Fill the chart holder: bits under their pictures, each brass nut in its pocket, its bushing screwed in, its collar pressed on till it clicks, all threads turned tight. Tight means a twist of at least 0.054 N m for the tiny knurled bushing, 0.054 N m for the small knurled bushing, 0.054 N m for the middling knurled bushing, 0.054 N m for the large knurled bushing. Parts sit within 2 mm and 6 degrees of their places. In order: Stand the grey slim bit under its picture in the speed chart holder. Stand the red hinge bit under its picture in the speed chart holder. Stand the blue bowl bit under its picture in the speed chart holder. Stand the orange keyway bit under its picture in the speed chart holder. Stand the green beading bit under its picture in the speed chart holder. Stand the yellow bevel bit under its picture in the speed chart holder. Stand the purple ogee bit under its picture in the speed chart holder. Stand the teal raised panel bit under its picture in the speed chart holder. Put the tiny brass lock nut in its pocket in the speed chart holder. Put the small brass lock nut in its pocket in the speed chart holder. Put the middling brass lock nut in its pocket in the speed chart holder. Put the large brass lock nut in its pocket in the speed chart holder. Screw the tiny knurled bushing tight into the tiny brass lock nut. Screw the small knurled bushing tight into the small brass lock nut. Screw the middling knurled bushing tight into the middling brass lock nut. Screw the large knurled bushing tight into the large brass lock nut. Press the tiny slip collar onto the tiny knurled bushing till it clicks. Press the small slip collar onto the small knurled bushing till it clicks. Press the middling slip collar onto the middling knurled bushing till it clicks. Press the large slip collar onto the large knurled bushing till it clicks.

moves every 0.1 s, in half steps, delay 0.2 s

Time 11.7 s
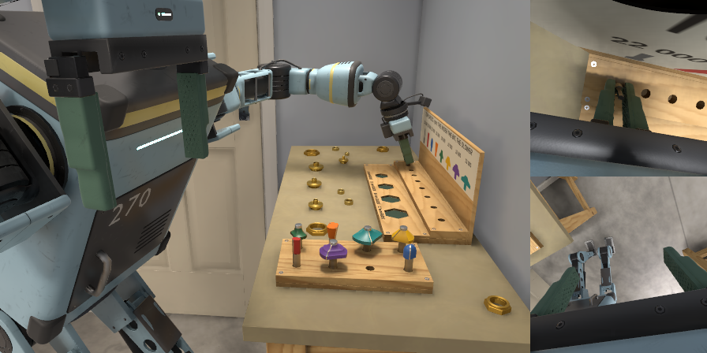C520 R478527325500600500462500408110e426507280 L594589521533594495488499401011e503535547

hold
hold
hold
hold
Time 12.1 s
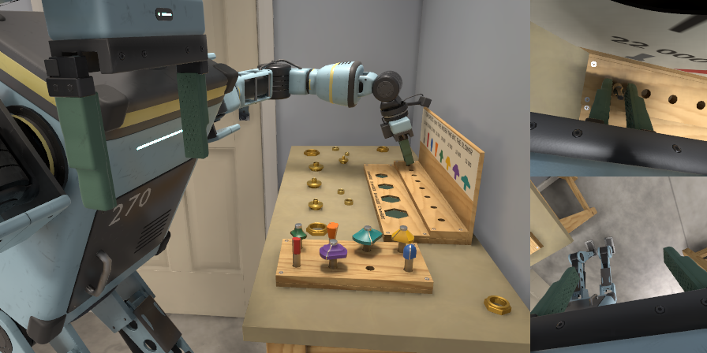C520 R478527325500600500462500408110e426507280 L594590521533594495488499401018e503535547

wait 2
L493478500
L483458497
L468452476
L452460451
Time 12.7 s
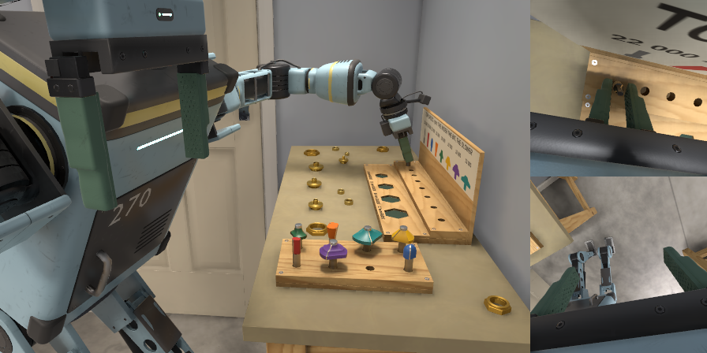C520 R478527325500600500462500408110e426507280 L593586521533594495487499401018e502535547

L444474429
L441488417500500500506
L440496413
L440494413500500503500
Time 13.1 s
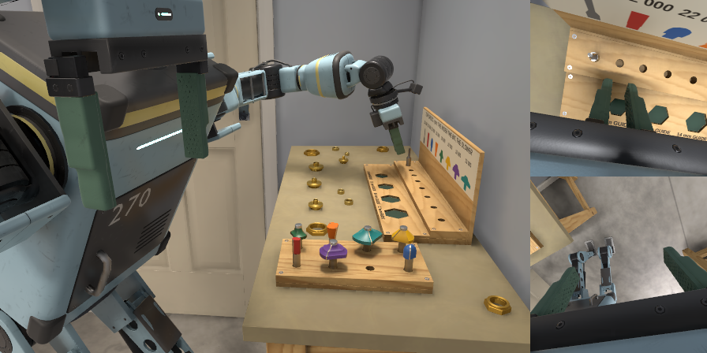C520 R478527325500600500462500408110e426507280 L584579511533594495487500401018e498536549

L439496411
L439496411
L439496411
L440496413e534482483
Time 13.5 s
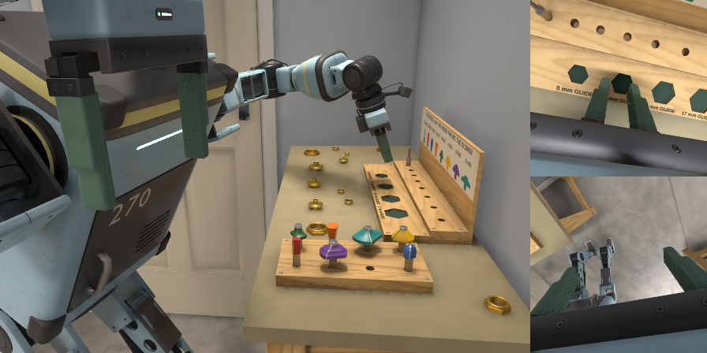C520 R478527325500600500462500408110e426507280 L569578490532595496488500401024e499535549

Re496496501 L440498413e540472476
L439498411e547466469
L436496408
L436496408
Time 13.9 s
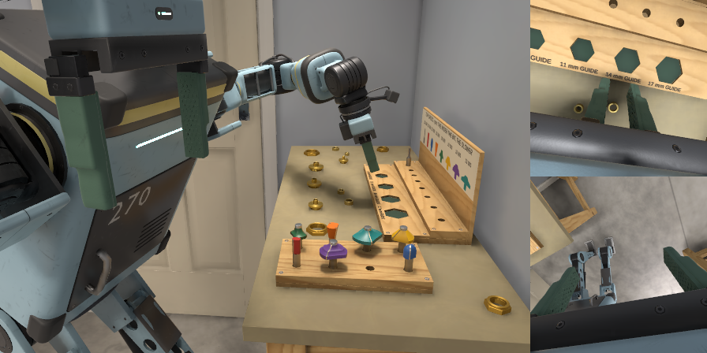C520 R478527325500600500462500408110e426506280 L556578472532595496488500401024e506532545

L439500411
L439500411e568456424
L442498409e568448409
L456498428500500503500
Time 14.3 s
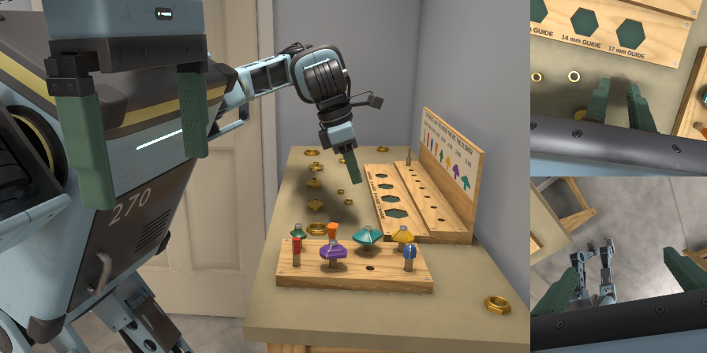C520 R478527325500600500462500408110e426507280 L542577453532595497488501401024e519524534

L480498465
L495500493
hold
hold
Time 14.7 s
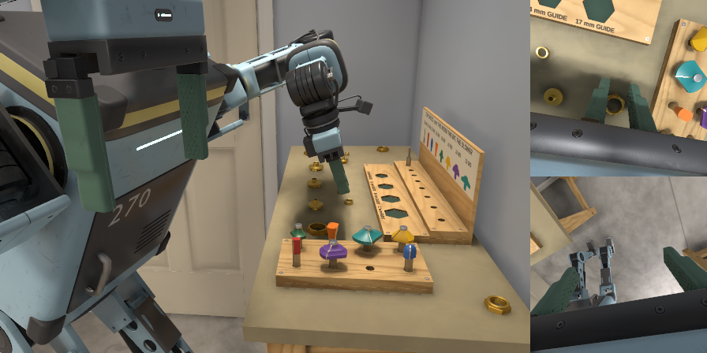C520 R478527325500600500462500408110e426507280 L534577441531595497488501401024e530516518

L498500477
L492498451
L482498424
L472500409497500500500e538470392
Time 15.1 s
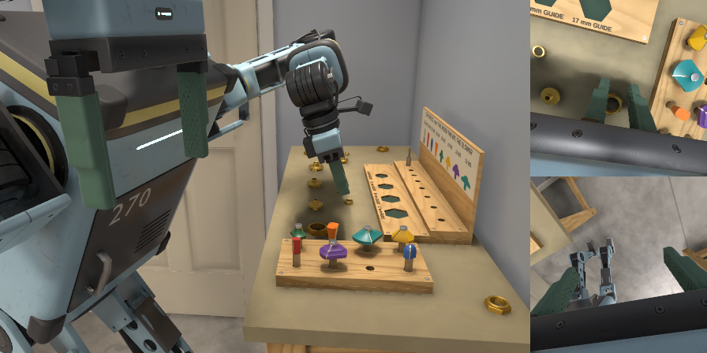C520 R478527325500600500462500408110e426507280 L534577439530595497488500401024e531515517

L452500409e531468382
L435498416e523472380
L425498423e514474382
L422502428e505482380
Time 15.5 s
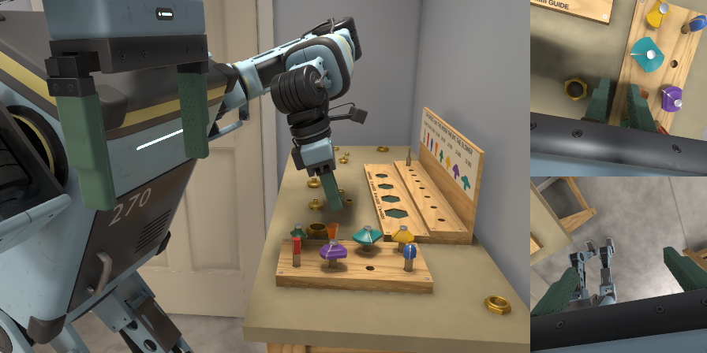C520 R478527325500600500462500408110e426507280 L526577420531595496488500401024e538509495

L425504430498502501500e495488383
L435510436e490494397
L465526458e493506431
L494540482
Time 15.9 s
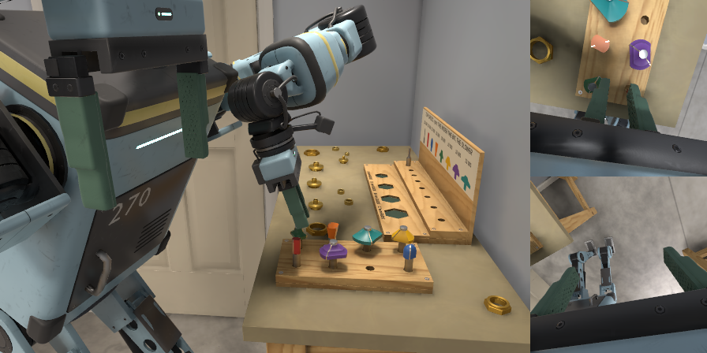C520 R478527325500600500462500408110e426507280 L510577405530595496487500401024e540505468

L511542495
L512536499
L507520500
hold
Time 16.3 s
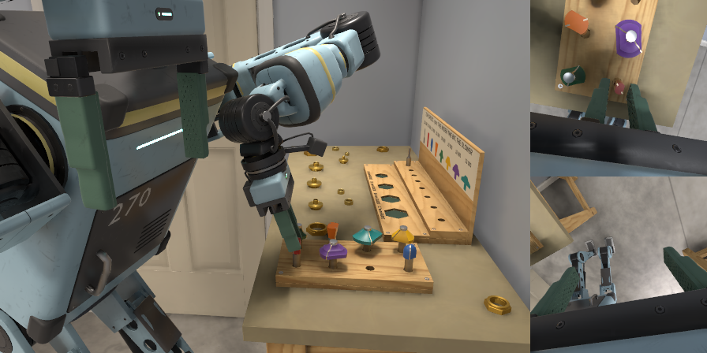C520 R478527325500600500462500408110e426507280 L508584401530595496487500401024e539508458

hold
hold
L500500500500500500476
hold
hold
